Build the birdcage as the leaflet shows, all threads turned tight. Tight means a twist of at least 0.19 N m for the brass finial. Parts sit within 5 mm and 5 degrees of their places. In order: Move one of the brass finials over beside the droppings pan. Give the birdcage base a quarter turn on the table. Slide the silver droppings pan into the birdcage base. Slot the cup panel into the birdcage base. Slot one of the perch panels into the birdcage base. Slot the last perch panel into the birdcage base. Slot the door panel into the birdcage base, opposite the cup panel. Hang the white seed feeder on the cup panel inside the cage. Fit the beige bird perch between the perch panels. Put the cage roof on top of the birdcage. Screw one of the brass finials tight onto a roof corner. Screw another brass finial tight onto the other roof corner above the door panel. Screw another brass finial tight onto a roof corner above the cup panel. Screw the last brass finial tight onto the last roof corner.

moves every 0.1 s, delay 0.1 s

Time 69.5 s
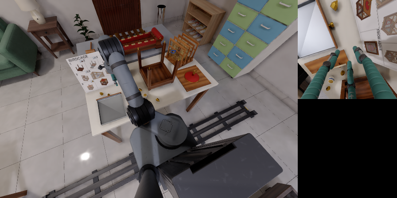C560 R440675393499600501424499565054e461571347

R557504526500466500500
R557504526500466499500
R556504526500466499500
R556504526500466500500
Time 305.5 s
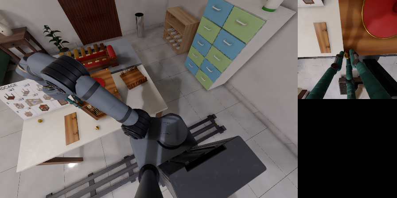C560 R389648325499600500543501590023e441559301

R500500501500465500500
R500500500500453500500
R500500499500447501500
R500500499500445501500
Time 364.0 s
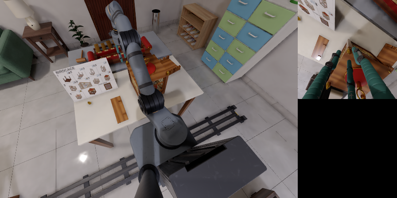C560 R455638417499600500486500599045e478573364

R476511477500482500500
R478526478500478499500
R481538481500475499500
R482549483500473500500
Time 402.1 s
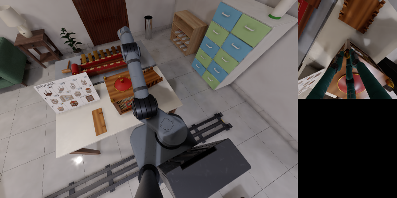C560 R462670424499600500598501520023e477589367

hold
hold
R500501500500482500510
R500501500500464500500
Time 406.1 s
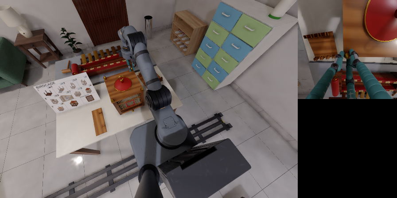C560 R462670424499600500453500412023e484580372

R499500500499557499500
R499500500499557499500
R499500500500557500500e493502497
R500500501500557500500
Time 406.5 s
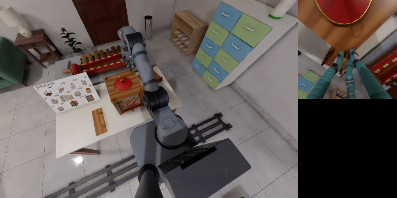C560 R462670424500600500403499478023e483580372

R500500501500557500500
R500500501499557499500
R500500501499558499500
R500500501500557500500
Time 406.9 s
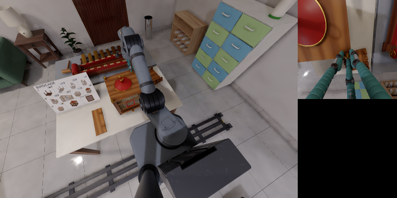C560 R462670424500600499419500559023e481581370

R500500501500557500500
R500500501500557499500
R500500501500557499500
R500500500499557499500
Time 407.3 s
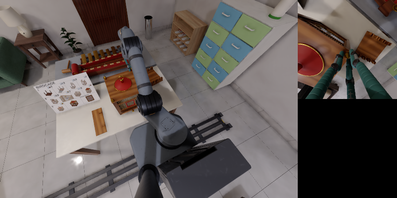C560 R462670424499600500492500600023e479583369

R500500500499557499500
R500500500499557499500e496511497
R500500500499557499500
R500500500499556499500
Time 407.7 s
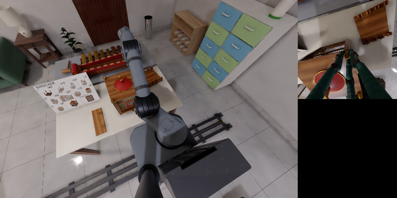C560 R462670424499600500570501572023e478586368

R500500500499551499500
R500500500499543499500
R500500500500526500500
hold
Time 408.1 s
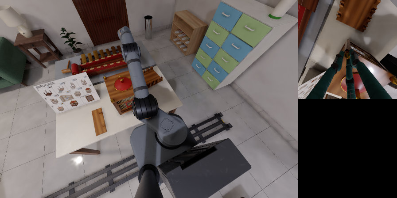C560 R462670424499600500599501510023e477590367

hold
hold
R500500499500482500510
R500500499500463500500
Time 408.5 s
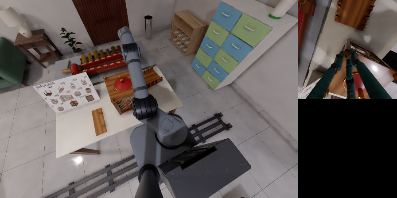C560 R462670424499600500600501510023e477590367

R500500500500451500500
R500500501500446501500
R500500500500443501500
R501500500501443501500
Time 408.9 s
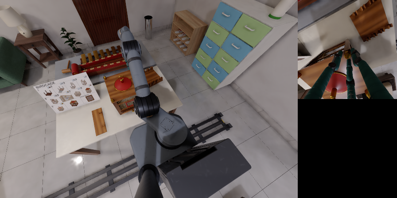C560 R462671424499600499567501574033e478587368

R500499500501443501500
R500500500500443500500
R500500500500442500500
R500500500500443501500
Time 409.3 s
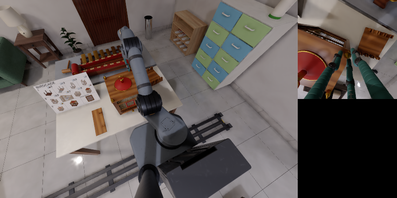C560 R462670424500600499487501599033e479584369

R500500500500443501500
R500500500501443501500
R500500500500444501500
R500499500500444500500
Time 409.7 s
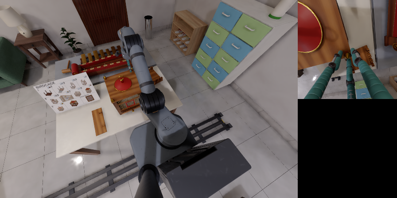C560 R462670424500600500417500555033e481581370

R500500500500443500500
R500500500500443501500
R500500500500443501500
R501500500500442501500
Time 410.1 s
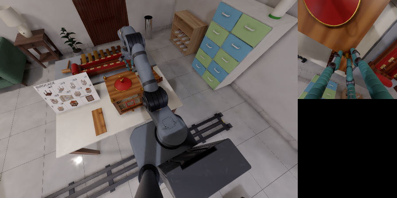C560 R462670424500600500403500474033e483580371

R500500500500442501500
R500500500500443500500
R500500500500443500500
R500500500500443501500
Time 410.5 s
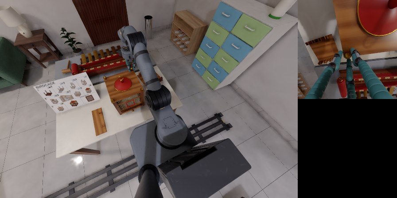C560 R462670424500600500457500410034e484580372

R500500500500443501500
R500500500500443501500
R500500500500443500500
R500500500501444500500
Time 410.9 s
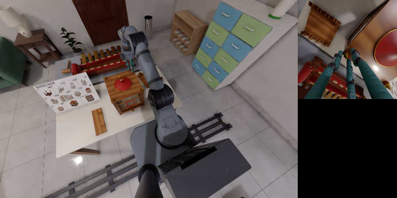C560 R462670424499600499540500408033e486580373

R500500500501449501500
R500500500500460501480
R500500500500492500500
R500500500500525499500
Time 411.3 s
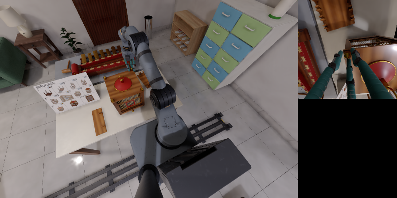C560 R462670424499600500587501451031e487580373

R500500500499546499500
R500500499499554500500
R500500499500556500500
R500500499500556500500
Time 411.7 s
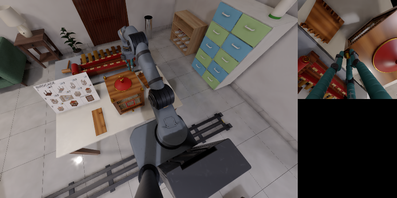C560 R462670424499600500537500407024e486580373

R500500500500557500500
R500500500499557500500
R499500500499557499500e492502498
R499500500499556499500
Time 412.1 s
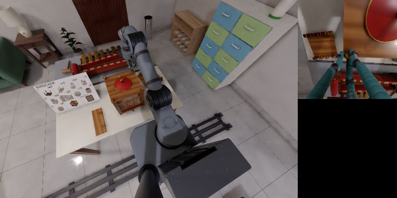C560 R462671424499600500455499411023e485579373

R499500500500556499500
R499500500500556500500
R499500500500556500500
R499500500499557500500
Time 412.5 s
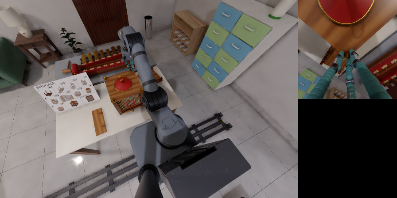C560 R462671424500600500404500474023e482580371

R499500501499557500500
R500500501499557499500
R500500501500557499500
R500500501500556500500
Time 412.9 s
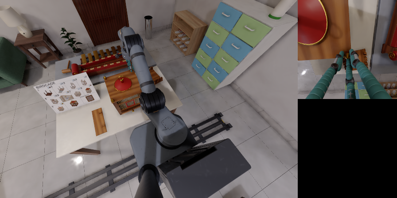C560 R462671424500600499417500556023e481581371

R500500501500556500500
R500500501500556499500
R500500501500557499500
R500500501499557499500e496510497
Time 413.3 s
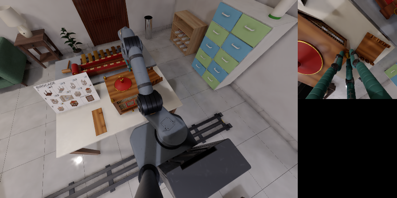C560 R462671424499600500486500599023e480583370

R500500500499556499500
R500500500500556499500
R500500500500557499500
R500500500499556499500
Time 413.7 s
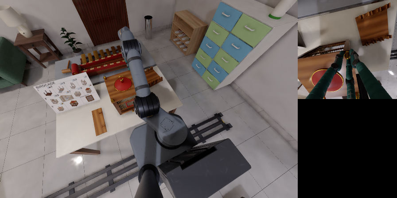C560 R462671424499600500565501576023e478586368

R500500500499550499500
R500500500499542499500
R500500500499525500500
R500500500500509500500
